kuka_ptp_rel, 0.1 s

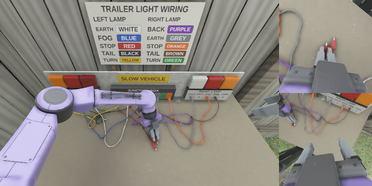R joints 126 101 90 121 -27 -127 38, 376 -407 302, 32 21 -93, 55 -84 0, 80. L joints 93 7 67 81 -28 -79 -73, 396 -75 21, -45 -22 -87, -44 90 0, 12. Torso joints 744. Base. Head 0 46. Camera 130 0 621, 69 1 -72, 1 -100 0

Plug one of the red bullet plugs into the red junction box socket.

L: PTP_REL {A1 0.52, A2 0.10, A3 0.19, A4 0.30, A5 0.40, A6 -0.31, A7 0.34}
L: GRIP(0.0)
